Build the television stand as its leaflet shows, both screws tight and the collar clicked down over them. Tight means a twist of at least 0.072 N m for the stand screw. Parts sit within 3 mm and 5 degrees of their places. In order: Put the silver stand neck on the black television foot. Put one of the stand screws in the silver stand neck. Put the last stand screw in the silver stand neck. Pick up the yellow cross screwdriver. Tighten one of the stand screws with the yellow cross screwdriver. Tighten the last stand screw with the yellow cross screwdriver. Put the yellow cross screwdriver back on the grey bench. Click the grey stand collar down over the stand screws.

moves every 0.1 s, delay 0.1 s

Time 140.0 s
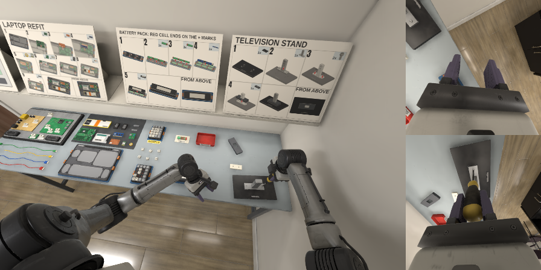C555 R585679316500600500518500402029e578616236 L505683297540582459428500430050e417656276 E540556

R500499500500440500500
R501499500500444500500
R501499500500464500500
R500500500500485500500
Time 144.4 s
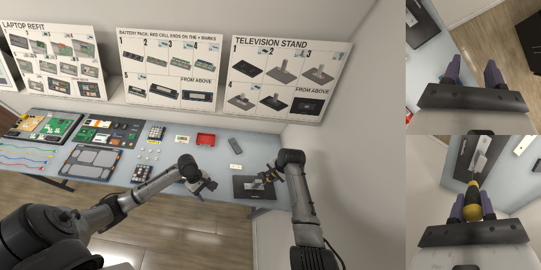C555 R584679316500600499431501573029e570623236 L505683297540582459428500430050e417656276 E540556

R500500499500440500500
R499499500500440500500
R499499500500440500500
R501500501499440501500e508490501
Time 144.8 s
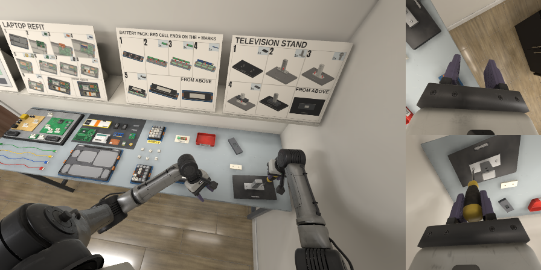C555 R584679316500600500400500496029e573621236 L505683297540582459428500430050e417656276 E540556

R502500500499439501500
R500499500500440500500
R499499500500440500500
R500500499500439500500
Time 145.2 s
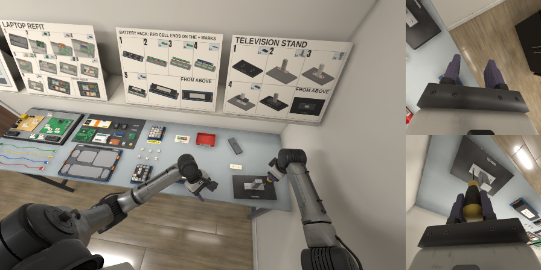C555 R584679316500600500438500422029e576618236 L506683297540582459428500430050e417656276 E540556

R501500499500440500500
R502500500500440501500
R501499500500439501500
R500499501500439500500
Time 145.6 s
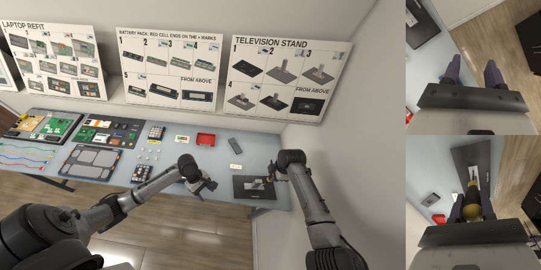C555 R585679316500600499518499402029e578615236 L505683297540582459428500430050e417656276 E540556

R500500501500440500500e504491501
R500500500500444500500
R501499500500463500500
hold
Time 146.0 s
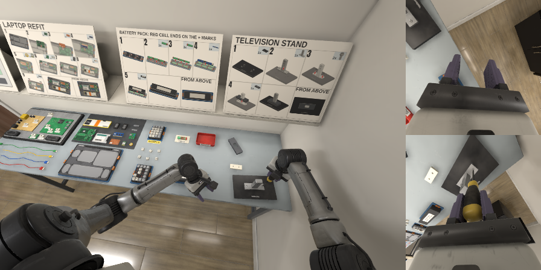C556 R585679316500600500584499446029e580613237 L506683297540582459428500430050e417656276 E540556

hold
R499500500500500500500
hold
R500503500
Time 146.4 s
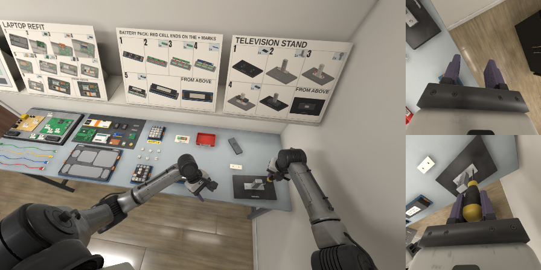C555 R585679316500600500587500450029e580613237 L506683297540582459428500430050e417656276 E540556

R501506500
R500507500
R500506500500503500500
R501504500500523500500
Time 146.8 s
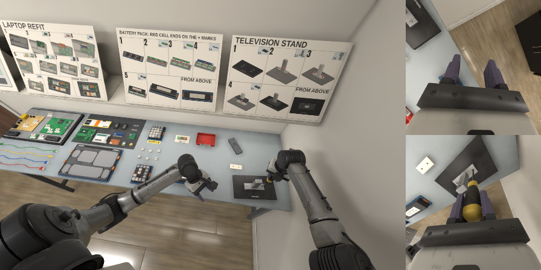C555 R585681316500600500587500450029e578614237 L505683297540582459428500430050e417656276 E540556

R500503500500546499500
R500503500500558499500
R500503500500560499500
R500502499501561499500
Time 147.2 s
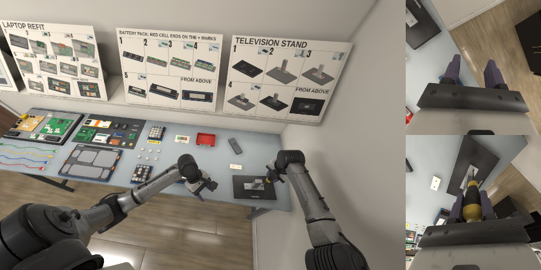C555 R585681316500600499541499409029e577616238 L506683297540582459428500430050e417656276 E540556

R500502499501562499500e498506497
R500502499501561499500
R500502501500561499500
R500502501500561499500
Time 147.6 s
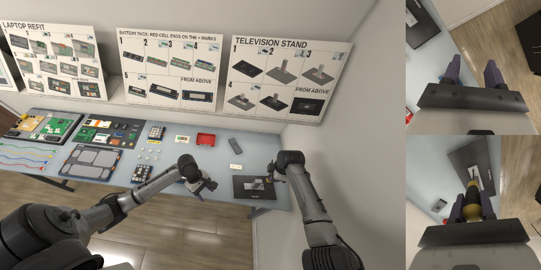C556 R584681316500600499458499409029e575618237 L506684297540582459428500430050e417656276 E540556

R500502500501561499500
R500502500501561499500
R500502500501562499500
R502502500501561500500e496506499
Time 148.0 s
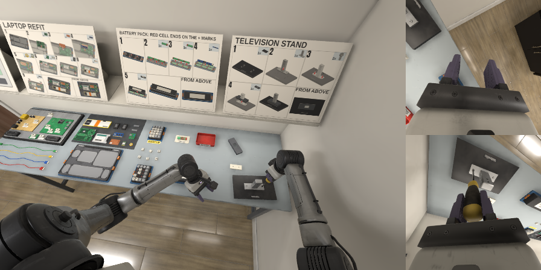C555 R584681316500600499404500472029e572621237 L506684297540582459428500430050e417656276 E540556

R502502500501561500500
R500502500501561499500
R499502501500562498500
R501502499501561499500
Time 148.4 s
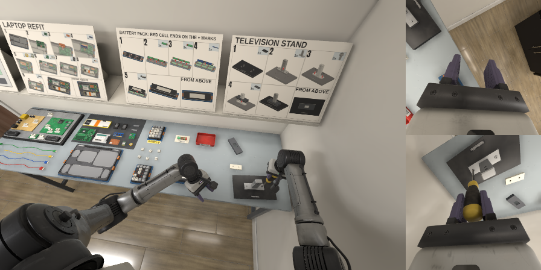C556 R584681316500600499416501555029e570623237 L506683297540582459428500430050e417656276 E540556

R502502500501561500500e495505499
R501502500501561499500
R501502501500561499500
R501502499501561499500
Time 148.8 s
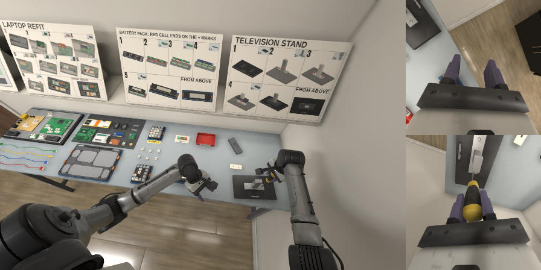C556 R584681316500600499486501599029e567624238 L506683297540582459428500430050e417657276 E540556

R501502499501558499500
R501499499501537499500
R501497500500515499500
R501494501
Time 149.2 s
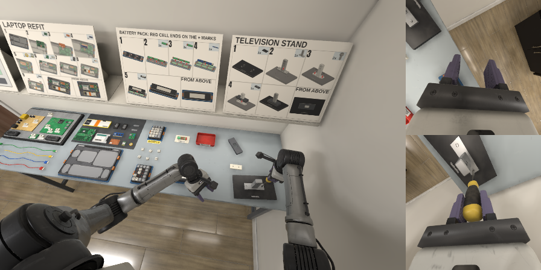C555 R584681316500600500547500588029e564626237 L505683297540582459428500430050e417656276 E540556

R500493500500497499500
R500495501500477500500
R500498499500455500500e512495499
R500499500500442500500
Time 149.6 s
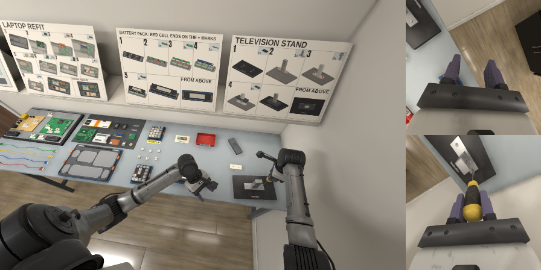C555 R585679316500600500530500595029e567625237 L505683297540582459428500430050e417656276 E540556

R500499500500439500500
R500500501499440501500
R501500502499440501500
R500500500500440500500
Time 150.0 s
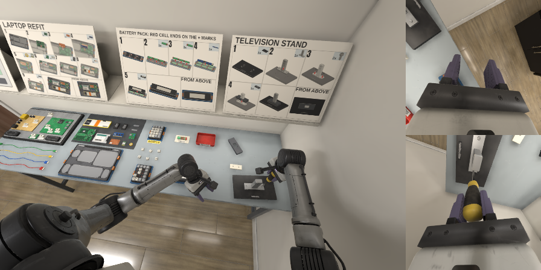C556 R585679316500600500448501585029e570623237 L505683297540582459428500430050e417656276 E540556

R499500499500440500500
R499500498500440500500
R501499500500440501500
R500499499500439500500
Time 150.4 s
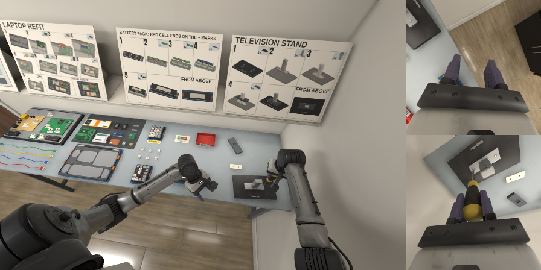C556 R584679316500600500402500517029e573621236 L505683297540582459428500430050e417656276 E540556

R500499501499439500500
R499500500500440500500e509491502
R500499500500440500500
R501500498500440500500
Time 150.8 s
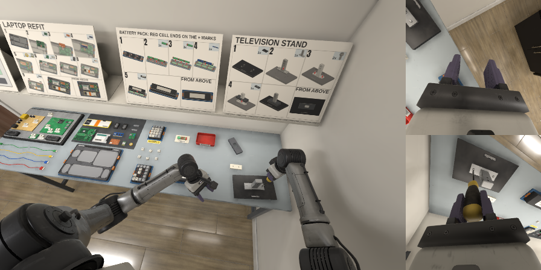C556 R584679316500600500423500437029e577618236 L505683297540582459428500430050e417656276 E540556

R501500501499440501500
R501500501500439501500
R500499501500439500500
R501500499500439500500
